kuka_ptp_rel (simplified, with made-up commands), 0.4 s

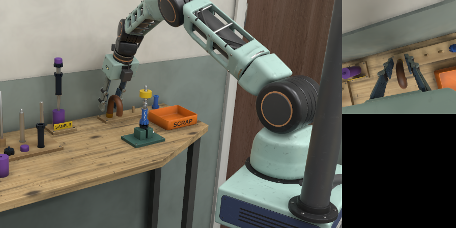R joints 12 59 -25 63 32 42 -21, 711 -303 58, 35 -13 -93, -36 -93 0, 40. Torso joints 260. Camera -251 1000 624, 46 -82 -34, -86 -51 7

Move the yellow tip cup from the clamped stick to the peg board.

PTP_REL {A1 -0.10, A2 -0.22, A3 -0.14, A4 -0.19, A5 -0.14, A6 0.40, A7 0.23}
GRIP(47.9)
